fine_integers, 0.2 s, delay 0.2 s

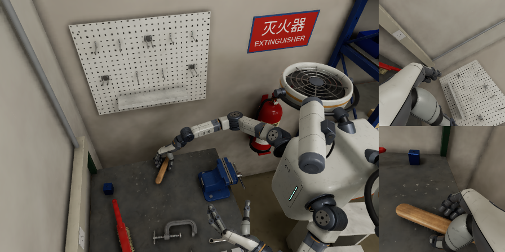R 557 -360 36, 21 43 -88, 89 -46 -1, 49, tips 15 15 125, 20 79 126, 4 78 126, -13 78 122, -28 77 110. L 397 101 409, -11 -98 17, -99 12 3, 96, tips 15 12 123, 21 -106 124, 4 -106 125, -13 -107 122, -28 -104 102. Camera 609 445 1168, -16 -68 -72, -97 23 0
55725,-35963,3624,-24015,-14644,-5989,4924,1469,1456,12465,2046,7911,12555,357,7850,12558,-1288,7751,12180,-2834,7711,11020,39729,10137,40869,10170,-11066,11732,9600,1501,1196,12309,2112,-10564,12424,398,-10617,12530,-1257,-10691,12154,-2816,-10436,10223

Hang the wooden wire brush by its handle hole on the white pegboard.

55721,-35973,3874,-24018,-14642,-5982,5230,1467,1265,12458,2046,8014,12557,362,8070,12547,-1286,8081,12168,-2777,8311,10943,39722,10132,40848,10170,-11066,11732,9600,1501,1196,12309,2112,-10564,12424,398,-10617,12530,-1257,-10691,12154,-2816,-10436,10223
